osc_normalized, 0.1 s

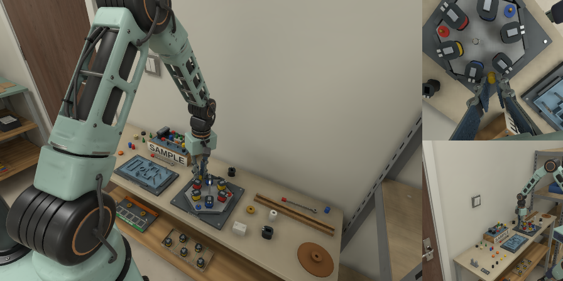R 431 194 890, 0 0 -100, -99 15 0, 14. Base. Camera 58 -297 1467, 54 63 -56, 78 -62 6

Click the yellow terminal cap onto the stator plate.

[-0.003, -0.005, -0.012, 0.000, 0.000, 0.000, 1.00, 0.000, 0.000, 0.000]
